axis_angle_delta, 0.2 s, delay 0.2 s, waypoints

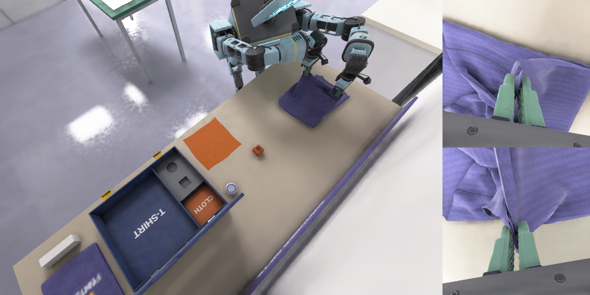R 433 151 956, 3 7 -100, 43 -90 -5, 7. L 628 234 952, 2 7 -100, 43 -90 -5, 7. Base. Camera 1169 -555 1850, -44 8 -89, 31 95 -6

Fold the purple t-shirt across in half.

right position: 0.0 0.0 0.0; gripper: 0.8
left position: 0.0 0.0 -0.1; gripper: 0.8
base: -0.3 0.7 0.0
